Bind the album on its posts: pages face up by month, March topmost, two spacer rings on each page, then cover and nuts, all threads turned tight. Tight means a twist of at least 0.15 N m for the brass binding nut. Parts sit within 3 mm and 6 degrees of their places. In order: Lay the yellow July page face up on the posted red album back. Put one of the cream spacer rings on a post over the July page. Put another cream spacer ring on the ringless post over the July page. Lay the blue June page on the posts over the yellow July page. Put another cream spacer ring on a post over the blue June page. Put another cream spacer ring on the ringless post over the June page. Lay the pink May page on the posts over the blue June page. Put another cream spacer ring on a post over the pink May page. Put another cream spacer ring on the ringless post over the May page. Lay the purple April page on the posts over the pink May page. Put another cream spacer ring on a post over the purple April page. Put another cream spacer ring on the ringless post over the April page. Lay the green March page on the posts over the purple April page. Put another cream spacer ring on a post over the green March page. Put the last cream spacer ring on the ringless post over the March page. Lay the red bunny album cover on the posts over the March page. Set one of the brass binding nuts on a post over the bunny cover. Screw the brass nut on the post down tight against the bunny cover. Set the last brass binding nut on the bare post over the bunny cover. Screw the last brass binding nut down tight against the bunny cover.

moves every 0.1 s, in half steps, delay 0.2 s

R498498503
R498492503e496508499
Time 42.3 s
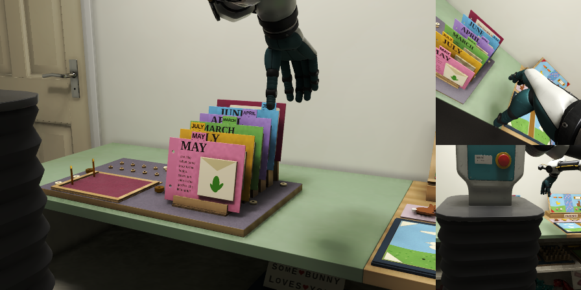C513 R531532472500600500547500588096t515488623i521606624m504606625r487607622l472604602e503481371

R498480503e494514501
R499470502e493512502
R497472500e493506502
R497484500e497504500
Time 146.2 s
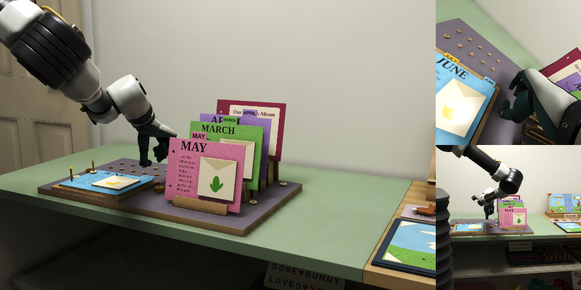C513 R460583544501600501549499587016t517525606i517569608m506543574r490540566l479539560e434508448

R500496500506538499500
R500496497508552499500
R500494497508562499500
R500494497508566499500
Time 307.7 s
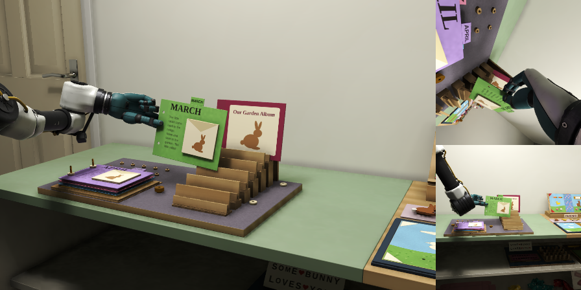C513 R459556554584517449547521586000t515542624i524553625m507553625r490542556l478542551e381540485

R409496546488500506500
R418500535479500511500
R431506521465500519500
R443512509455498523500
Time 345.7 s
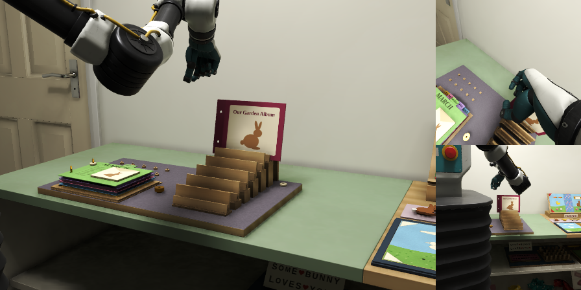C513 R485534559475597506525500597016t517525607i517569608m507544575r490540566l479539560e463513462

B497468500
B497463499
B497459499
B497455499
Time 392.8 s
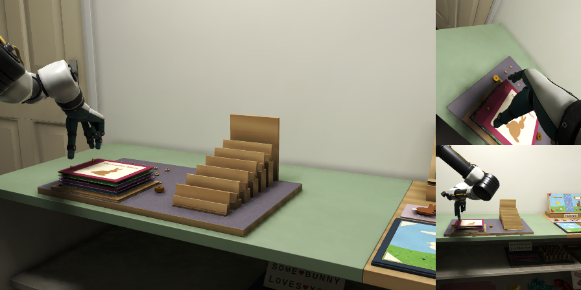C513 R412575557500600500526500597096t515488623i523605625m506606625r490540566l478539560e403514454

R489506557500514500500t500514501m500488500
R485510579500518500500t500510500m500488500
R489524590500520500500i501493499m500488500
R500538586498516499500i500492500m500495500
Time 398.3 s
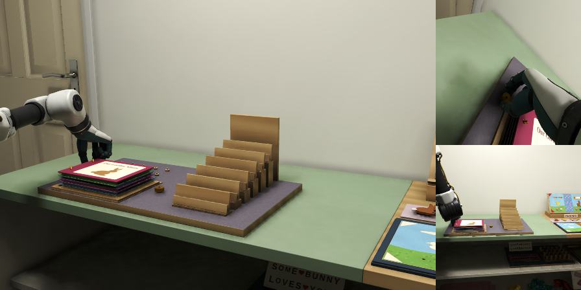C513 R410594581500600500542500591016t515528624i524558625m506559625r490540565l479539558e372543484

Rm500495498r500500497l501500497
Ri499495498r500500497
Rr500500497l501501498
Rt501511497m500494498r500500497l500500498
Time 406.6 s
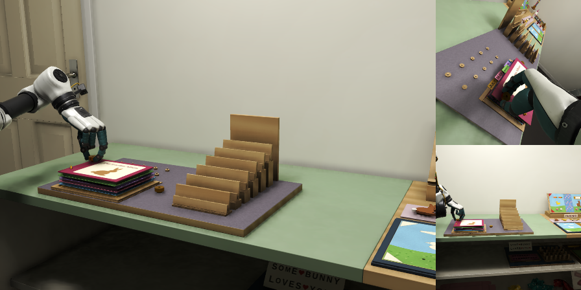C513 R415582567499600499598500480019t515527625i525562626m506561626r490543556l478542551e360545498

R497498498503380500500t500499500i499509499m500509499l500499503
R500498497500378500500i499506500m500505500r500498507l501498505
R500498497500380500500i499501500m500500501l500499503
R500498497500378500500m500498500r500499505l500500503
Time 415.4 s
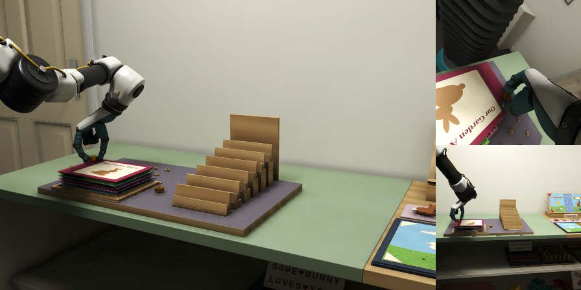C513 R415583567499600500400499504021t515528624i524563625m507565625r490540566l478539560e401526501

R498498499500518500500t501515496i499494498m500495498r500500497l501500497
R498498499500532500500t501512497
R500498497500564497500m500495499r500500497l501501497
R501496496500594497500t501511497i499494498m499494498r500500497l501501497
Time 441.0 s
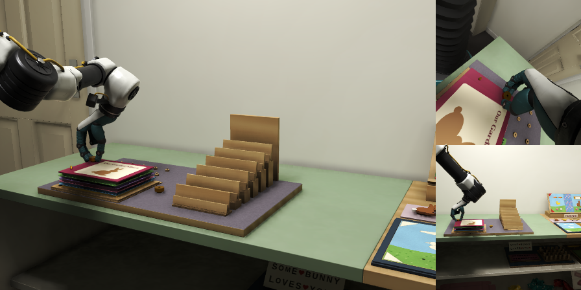C513 R415583566500600500420500559016t515532624i524562625m506564625r490540561l479540556e407521482

R498498499501594498500t501508498i499494498m500493498l501501498
R497498498501590498500t501506498i499495498m500494498r500501498l500501498
R498498499501588498500l500500498
R497498500501588498500t501505499i499496499r499501498l500500498
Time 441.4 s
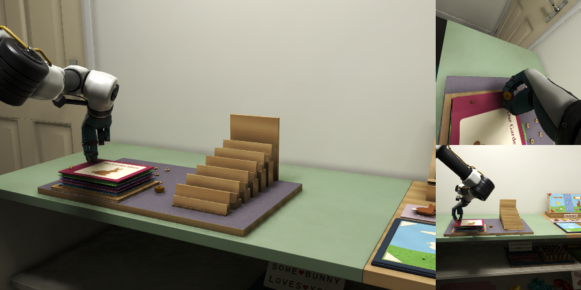C513 R415583566500600499470500596016t515532624i524562625m506564626r491540558l479541553e406518468

R497498500501590498500t501506499m500493497l500501498
R497498500498598499500t501508498i499494498m500492497r499501499
R497498500498606499500i499495498r500502499
R497498500498614499500t500506498m499494498
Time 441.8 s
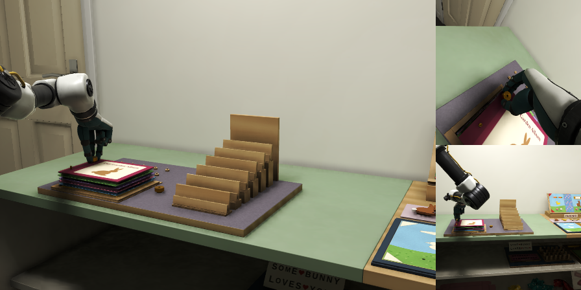C513 R414583567499600500529500596016t515532624i523562625m507564625r490541556l478541551e391530465

R497498500498618499500i500496499
R497498500498620499500m499493497
R496498502498622499500t501507498
R496498502498622499500t501508498i499495499
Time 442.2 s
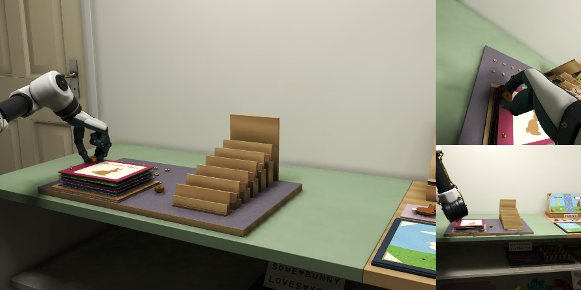C513 R414583567499600501587500550016t515531624i524562625m506564625r490543556l478542551e369543478

R498498503497620500500
R499498502497620500500
R503496500497614500500
R501496498497578500500
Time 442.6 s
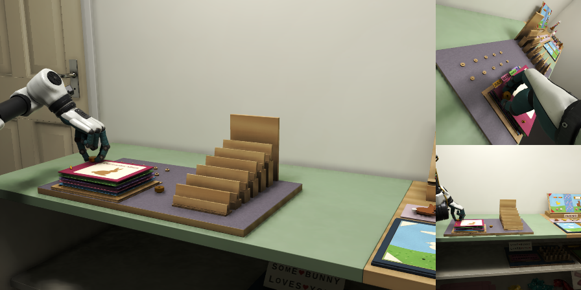C513 R415583567500600501596501473016t514531624i524561625m506563625r490543556l478542551e360545499

Rt501507498i499497499
Ri499498499m500494498
Rt502507498m500495498
hold
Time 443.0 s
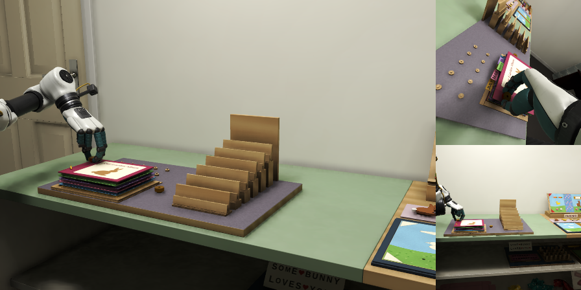C513 R415583567500600500582500442016t514530624i524560625m506563625r490543556l478542551e361543508

Rt502508498m500495498
R497496500500498500500t501507498m500496498
R497496500500484500500t500502500i500499500m500499500
R496496499500462500500t500499500i500501500m500501500
R494498498500424500500t500496500i500503500m500503500
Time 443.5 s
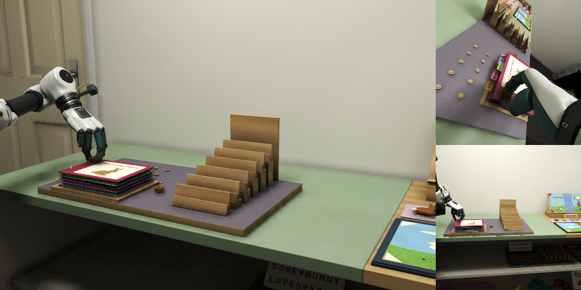C513 R415583567500600500582500443017t514530624i524560625m506563625r490543556l478542551e361543508

R491498498500392500500t500495500i500505500m500505500
R492498497501374498500
R495496496501370498500t500498500
R498496496501370498500i500501500
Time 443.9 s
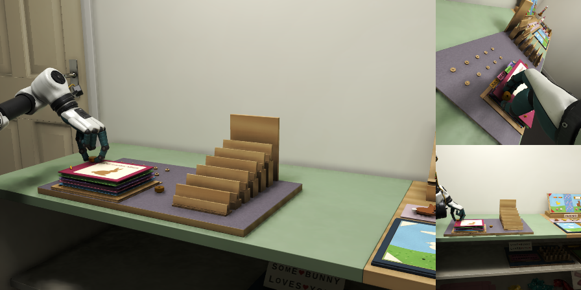C513 R414583567499600500600501493025t514526624i524565625m506567625r490543556l478542551e361546492

R500496497502370501500i500502500
R501498498502372501500i500502500m500501500r500497503l500499501
R501498498502378501500t501500500i500502500
R500496500502388501500r500499506l500498505
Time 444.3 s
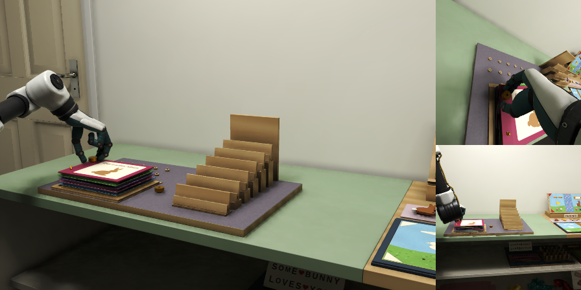C513 R414583566500600499570500571028t514525624i524567625m506568625r490543556l478542551e378538470

R500496500502400501500r500501504
R500496500502406501500r500500503
R502498501499410502500t500499500r500500502l501500503
R503498502499410502500r500499503l501499502
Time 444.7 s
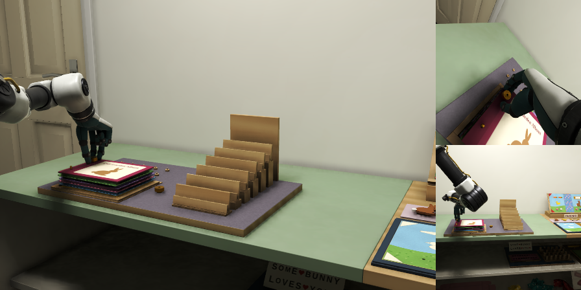C513 R414583566501600500506500600029t515525624i524569625m506569625r490541562l478540555e400523464

R503496502499412502500r500500502l501499502
R502496501499408502500r500500502l500500502
R502496501499404502500t500500501
R499496504500396503500
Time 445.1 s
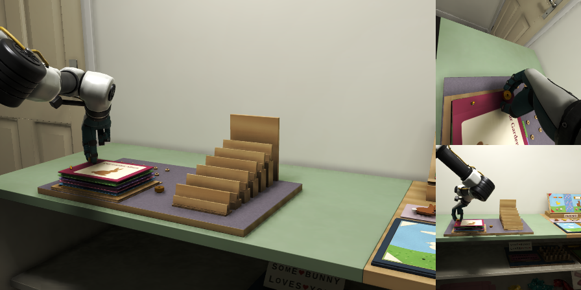C513 R415583566501600500449501586029t515525624i524569625m506569625r490540564l479539558e408518473

R496496505500386503500
R494496505499396502500
R493496502499436502500t499499500
R494496501497474500500
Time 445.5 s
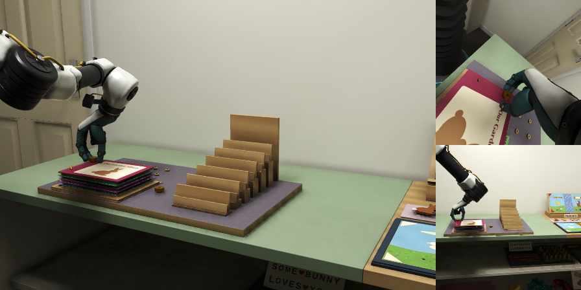C513 R415583566500600501406500533029t516525625i524569625m506569625r490540565l479539559e404525494

hold
hold
Rr500500501
R500498500
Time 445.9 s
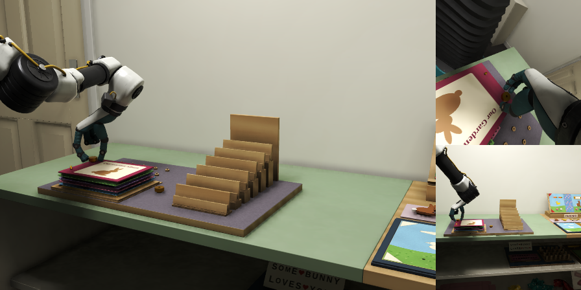C513 R415583567500600500401500514030t515524625i524569625m506569625r490540565l479539559e402526498

R500498500500502500500t500506500i500495500m500495500
R500498500500504500500
R498498499501508498500t500506500i500495500m500495500
R498498499501510498500t500504499i500499500m500499500
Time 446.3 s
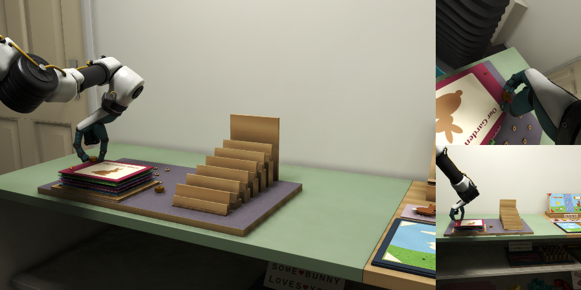C513 R415583567500600500401500516023t515527625i524565625m506566625r490540566l478539559e402525498

R498498499500512500500t501511497i499496499m500496499r500500498l500500499
R497498500500512500500t501516495i499493498m500494497r500500497l501500497
R497496500500514500500m500493497
R497496500500520500500t502514496i499492498r500500497
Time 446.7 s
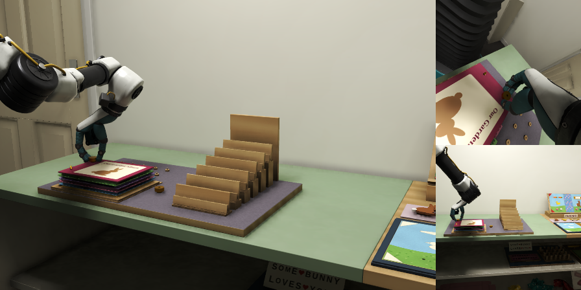C513 R415583567500600500403500523017t515532624i524563625m506563625r490540564l479539558e403525496

R498496499500540500500r500500497l501500498
R500496497500574500500t503513496i499494498m500495498l501500498
R501496496500600500500t503511497r500500497l500500498
R499496494502604501500t503509498i499495499m500496499l500500498
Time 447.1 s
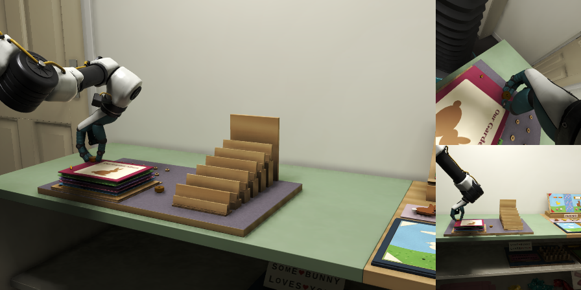C513 R415583567500600499412501548016t514532624i524563625m506563624r490540561l479539555e406523487

R498496496503596500500t503510497i499494498m500495498r500500497l500500498
R497498498501590498500m500494498l500501498
R496498499501588498500t503508498r500501498
R496498499500588500500l500501499
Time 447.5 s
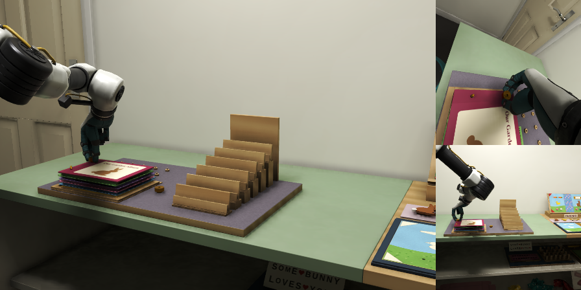C513 R415583566500600500458500591016t514533624i524564625m506564625r491540558l479540553e408517470

R497498500500588500500
R497498500498592499500t502509498r499501499l500501499
R497498500500598497500
R499498502500608497500t502507498i499497499r499501499l500501499
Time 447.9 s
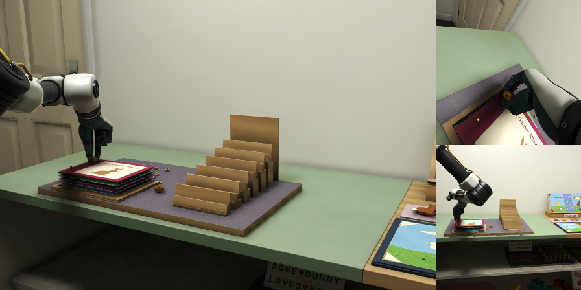C513 R414583566499600500516500599016t515533624i524562625m507565625r490541557l479541552e396526464

R499498502498618499500t502507498i499496499r500502499
R499498502498624499500t502506498i499497499
R498498503498630499500
R498498503498630499500t502507498i499496499
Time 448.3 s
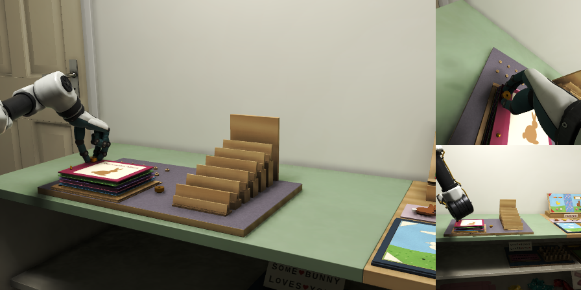C513 R414583566499600501579501562016t515533624i524563625m507564625r490543556l478542551e372541474

R499498504498628499500t502508498
R500498503498630499500t503509498i499495499
R505496504498628499500t505509498
R506496502498594499500
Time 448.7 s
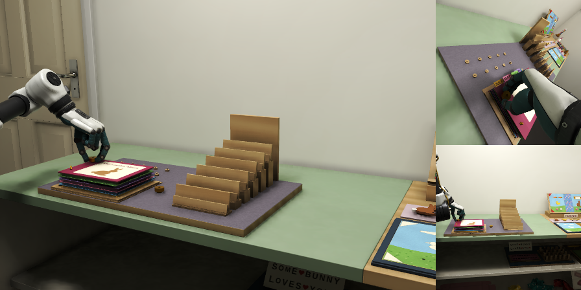C513 R414583567499600501598501481016t513532624i524563625m507563625r490543556l478542551e360545497

R504496501497550500500i499496499
Rt503508498i499498499m499495498
Rt504508498i499499500
Rt504507498m500496499
